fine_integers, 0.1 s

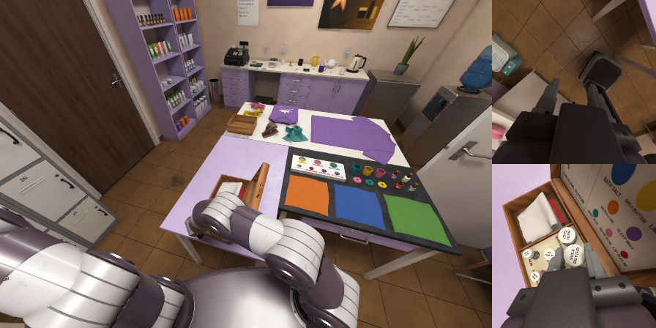R 418 66 929, 54 -43 -72, -63 -78 0, 39. L 160 454 998, -1 0 -100, 31 -95 0, 56. Base. Camera 22 -2 1669, 70 -5 -71, -6 -100 0
41847,6556,92898,25507,-8957,10297,3898,15998,45397,99845,31000,4915,-104,5610,0,0,0

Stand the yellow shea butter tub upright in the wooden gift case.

41892,6257,91418,25537,-8937,10301,3238,15977,45411,99833,30992,4913,-108,5610,2,-2,2
